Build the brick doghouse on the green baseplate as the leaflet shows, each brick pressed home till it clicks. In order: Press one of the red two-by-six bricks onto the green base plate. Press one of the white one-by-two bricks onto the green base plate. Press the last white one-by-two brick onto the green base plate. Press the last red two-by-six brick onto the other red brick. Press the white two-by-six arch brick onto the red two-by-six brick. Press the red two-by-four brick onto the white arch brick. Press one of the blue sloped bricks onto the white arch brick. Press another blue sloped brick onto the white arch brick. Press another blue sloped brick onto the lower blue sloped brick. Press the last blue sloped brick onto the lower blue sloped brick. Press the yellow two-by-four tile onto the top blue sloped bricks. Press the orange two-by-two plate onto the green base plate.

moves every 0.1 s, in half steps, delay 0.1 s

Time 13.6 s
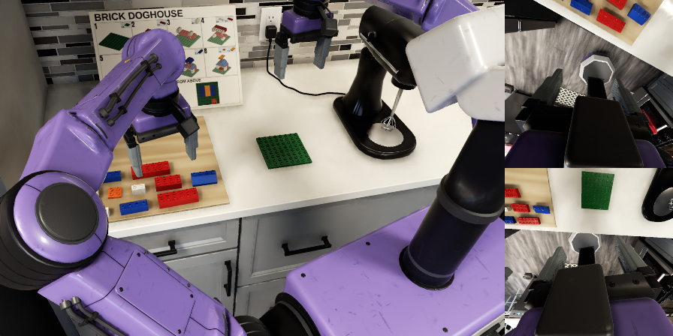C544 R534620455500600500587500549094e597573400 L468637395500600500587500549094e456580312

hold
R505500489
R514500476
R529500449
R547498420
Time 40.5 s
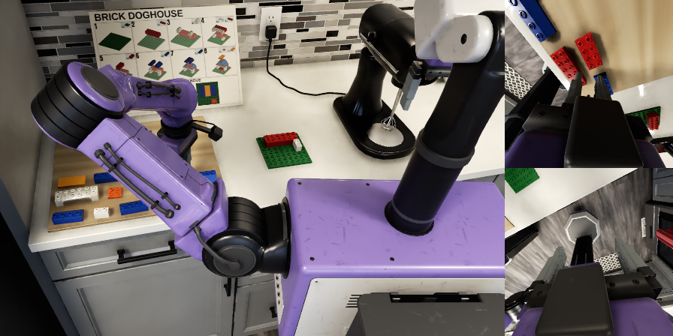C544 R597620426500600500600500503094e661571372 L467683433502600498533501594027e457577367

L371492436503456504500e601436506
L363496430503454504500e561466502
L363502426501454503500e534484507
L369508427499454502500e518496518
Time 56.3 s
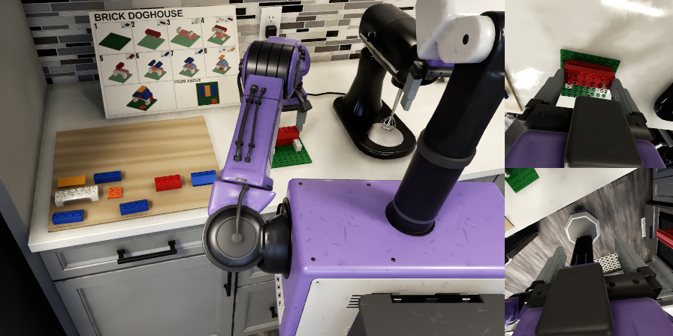C544 R598620426500600500600500503094e661572372 L534686485500600500597500525089e514595412

L497506505
L497516501
L498526499
L499532497
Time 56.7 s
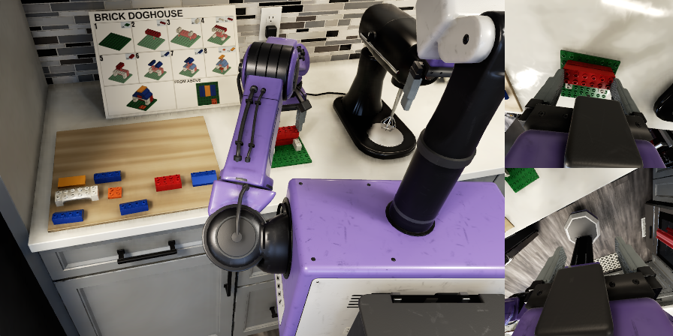C544 R598620426500600500600500503094e661571372 L533686485500600500597500525089e514595412

L499536497
L499538497
hold
L499540497
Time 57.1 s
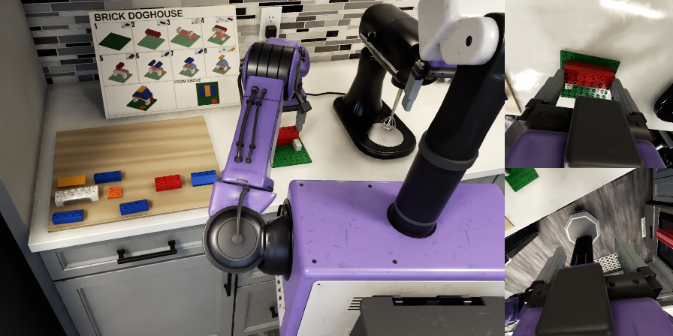C544 R598619425500600500600500503094e661571372 L533686485500600502597500525089e514595412

L499542497
L499540497
hold
L499542497
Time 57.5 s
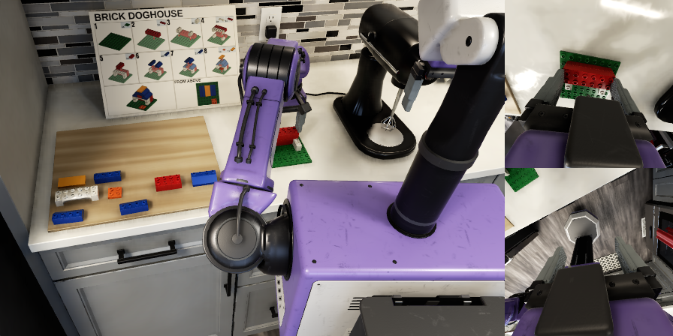C544 R598619425500600500600500503094e661572372 L533687485500600502597500525089e514596412

L499538497
L499522497
L499506497
L499502497
hold
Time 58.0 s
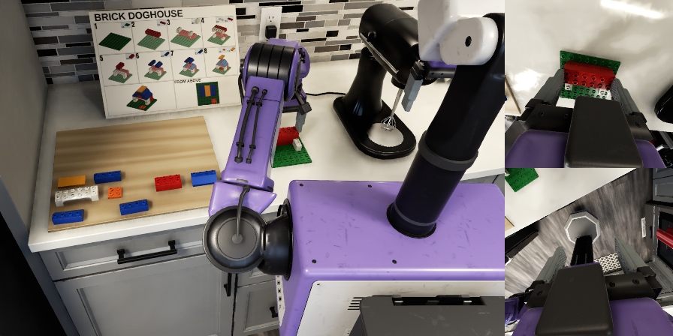C544 R598620426500600500600500503094e661572372 L533687485500600502597500525089e514595412

hold
hold
hold
hold
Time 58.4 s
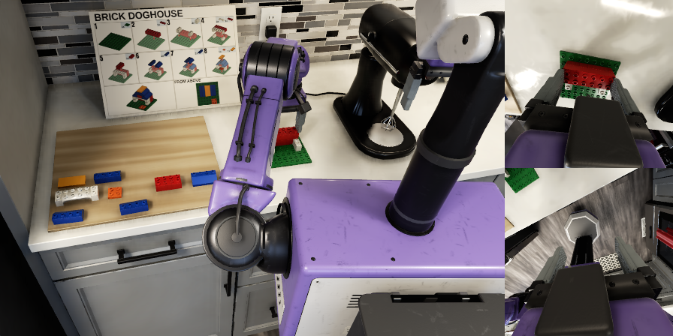C544 R598620426500600500600500503094e661572372 L533687485500600501597500525089e514595412

L500502500497500501510
L498498499
L493486497
L482472491
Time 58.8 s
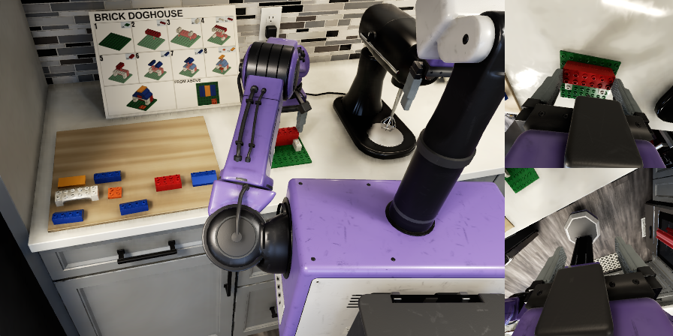C544 R598620426500600500600500503094e661572372 L533687485500600500597500525094e514595412

L451464477
L418466459
L389474445
L373484435e424436455
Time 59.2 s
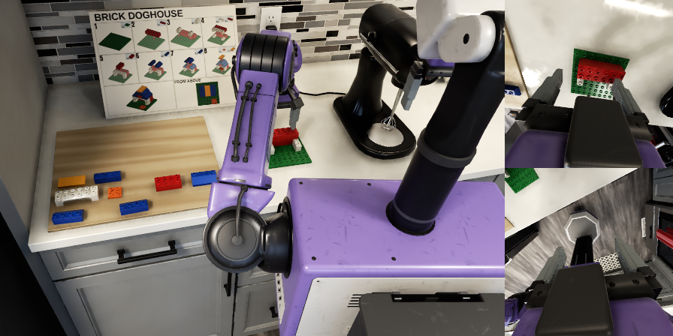C544 R598620426500600500600500503094e661572372 L523681480500600500597500525094e508587407

L365490434
L364496431
L363498430
L364500431500498500500
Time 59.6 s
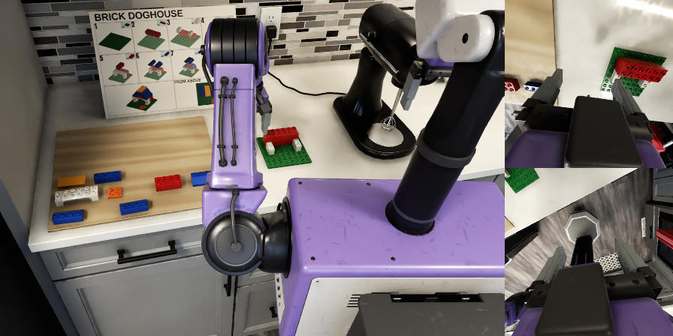C544 R598620426500600500600500503094e661571372 L502680470500600500597500525094e496579400

L363502430
L363504430
L363504430
L364504431
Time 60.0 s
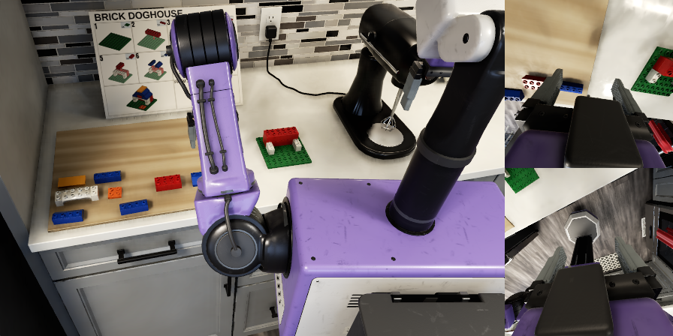C544 R598620426500600500600500503094e661571372 L481680459500600501597500526094e484575392

L364502431
L364502431
L363502430
L363504430497498501500
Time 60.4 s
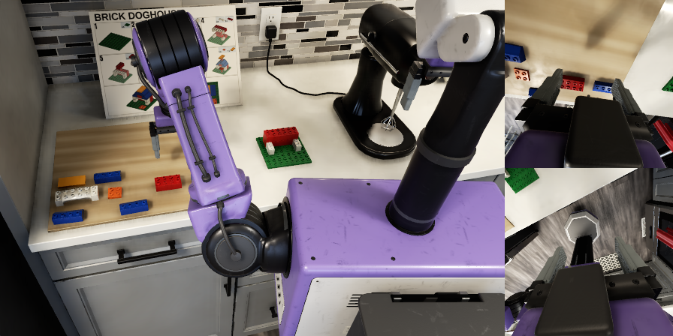C544 R598620426500600500600500503094e661571372 L459681449500600501597500526094e473574384

L363504430e432512448
L362504432
L362506432
L363508430e449518463
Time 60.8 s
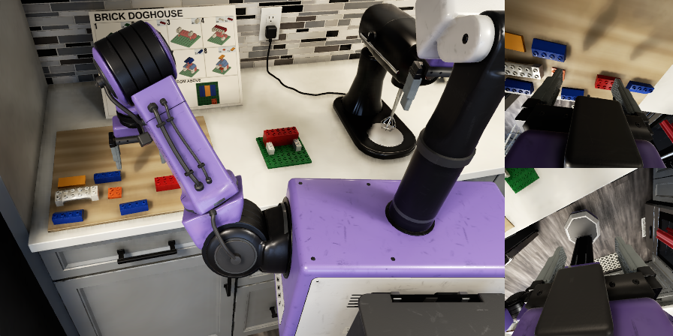C544 R598620426500600500600500503094e661572372 L441681439500600500597500526094e465575378

L364510431e466516479
L368512433e479516499
L382516442e482518509
L397520451e477522507
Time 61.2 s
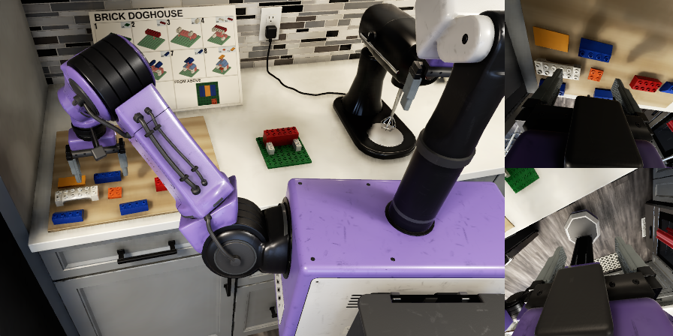C544 R598620426500600500600500503094e661572372 L418683428501600500597500526094e457579374

L424524464e476524504
L450524474500498500500
L474518485
L487510494
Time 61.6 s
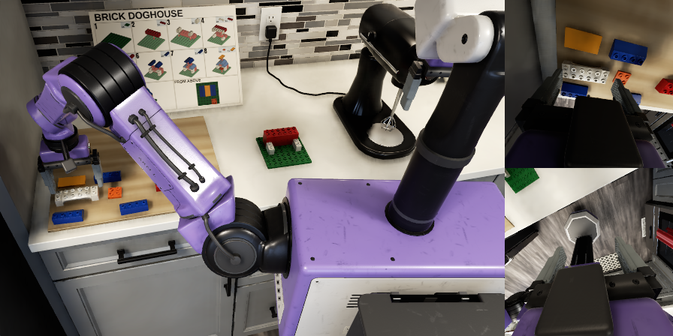C544 R597620426500600500600500503094e661572372 L408687423501600500596499527094e454582374

hold
hold
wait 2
L500504500
L500510500
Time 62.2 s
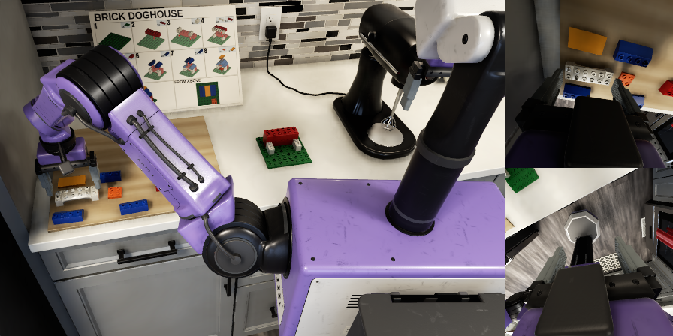C544 R598620426500600500600500503094e661572372 L407687423500600500596500527094e453583374

L502516501
L503520499
L500518500
L500514500
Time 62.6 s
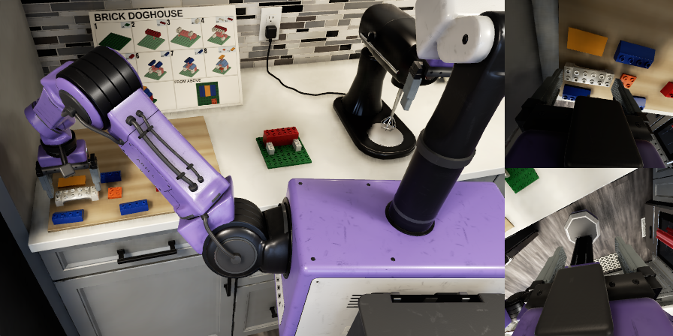C544 R598620426500600500600500503094e661572372 L407690423500600500596500527094e453584375

L500508500
hold
hold
hold
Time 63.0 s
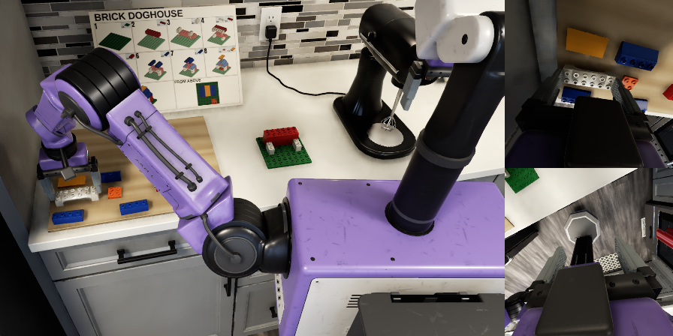C544 R598620426500600500600500503094e661572372 L407691423500600500596500527094e452584375

L500500500500500500460
L500500500500500500460
L500502500500500500460
L500502500500500500490
L500502500500500500490
L500500500500500500490
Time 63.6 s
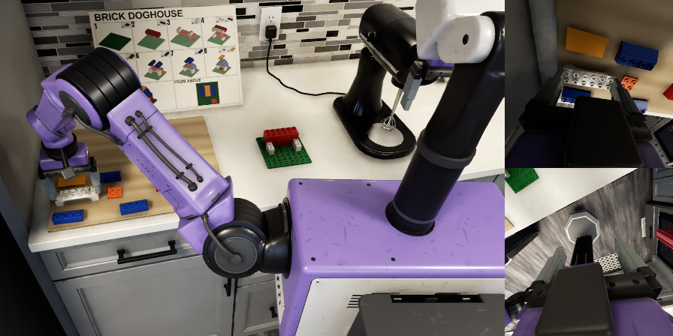C544 R598620426500600500600500503094e661572372 L407691423500600500596500527089e452584375

L500498500
L500482500
L504464502
L524440509e537464497
L552426520e559450506
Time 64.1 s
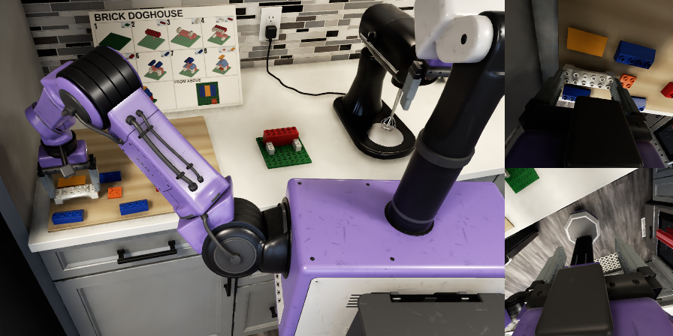C544 R597620426500600500600500503094e661572372 L408687423500600500596500527089e454582374

L585432536e575446514
L613448547
L631468556
L637480556
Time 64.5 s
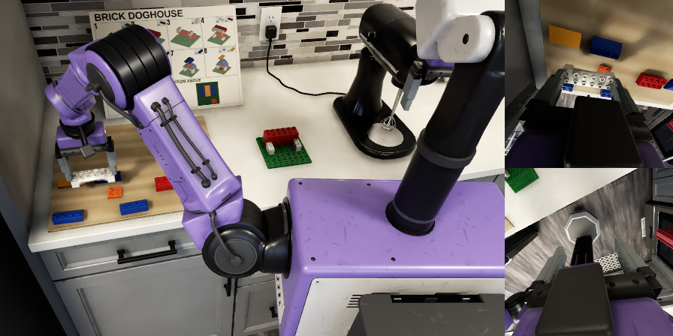C544 R598620426500600500600500503094e661571372 L423678429499600500596501527089e466574377

L641488558
L641492558
L641496558501502498500
L643498557
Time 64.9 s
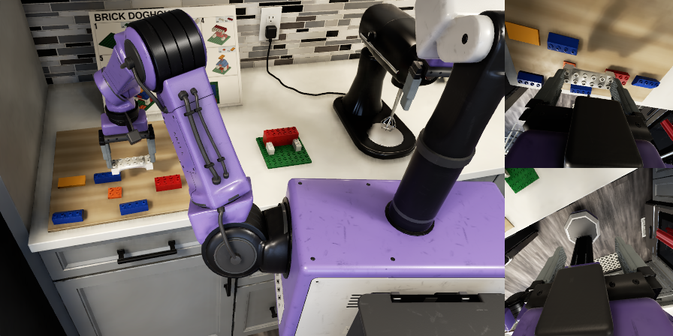C544 R598620426500600500600500503094e661571372 L444676439500600500596501527089e478570381

L643498559
L643496559
L643496559
L643498559
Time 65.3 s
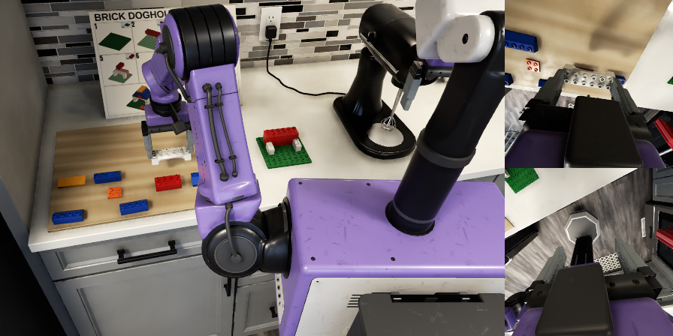C544 R598620426500600500600500503094e661571372 L464676447500600500596500526089e487569384

L643498559
L643498559499502497500
L643498559
L643496559e556520531
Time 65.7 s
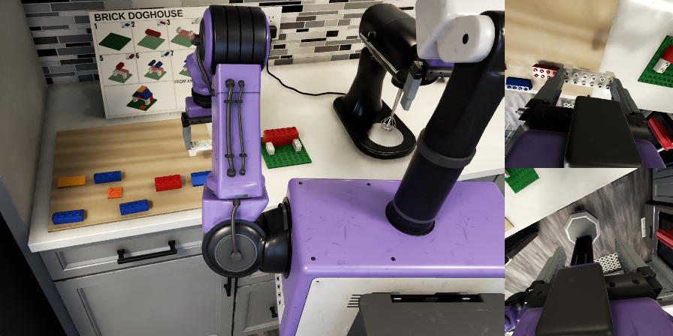C544 R598620426500600500600500503094e661571372 L486675456500600500597500526089e498570389

L643498559e556524531
L643498559e558530532
L643502559e562536534
L641504558e560542537
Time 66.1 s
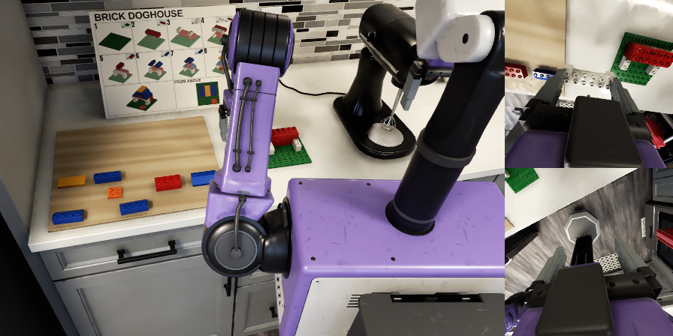C544 R598620426500600500600500503094e661572372 L510675466500600499597500526089e510575395

L633510555e547546540
L623514549500502500500e529548542
L598522540e517544539
L570528531e506538534
